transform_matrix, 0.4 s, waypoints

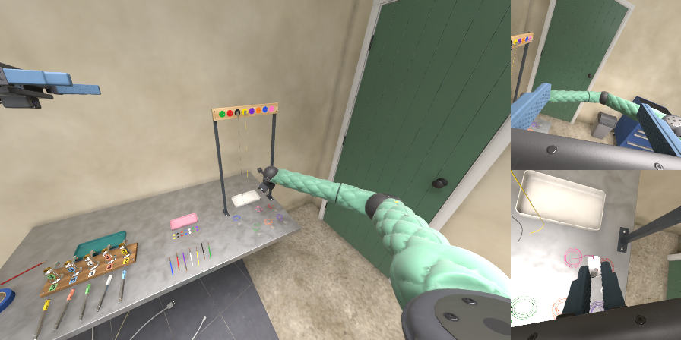R 927 -440 182, 49 -9 -87, 40 -86 31, 15. L 645 139 819, -2 -100 -7, -98 0 22, 110. Camera 142 -43 846, 79 -33 -51, -39 -92 0
right matrix: 0.776 0.400 0.487 0.927 0.500 -0.862 -0.088 -0.440 0.384 0.312 -0.869 0.182; gripper: 0.015
left matrix: 0.217 -0.976 -0.017 0.645 -0.074 0.001 -0.997 0.139 0.973 0.218 -0.072 0.819; gripper: 0.110

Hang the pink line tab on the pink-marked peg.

right matrix: 0.477 0.670 0.569 0.911 0.836 -0.545 -0.059 -0.447 0.270 0.504 -0.821 0.266; gripper: 0.010
left matrix: 0.216 -0.976 -0.016 0.645 -0.073 0.000 -0.997 0.139 0.974 0.217 -0.071 0.819
